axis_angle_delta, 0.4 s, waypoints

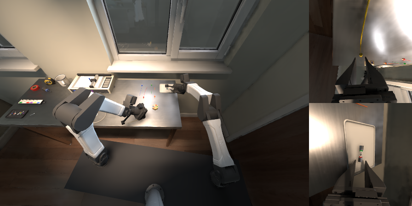R 689 -58 29, 56 25 -79, 83 -5 56, 26. L 381 145 24, 40 -56 -72, 79 61 -4, 26. Camera 26 10 716, 58 8 -81, 14 -99 0

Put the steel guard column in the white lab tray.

right position: -3.5 -0.9 5.1; rotation: -0.27 0.88 0.38 0.3; gripper: 4.5
left position: 0.1 0.0 5.4; rotation: 0.60 -0.74 0.31 0.3; gripper: 4.5
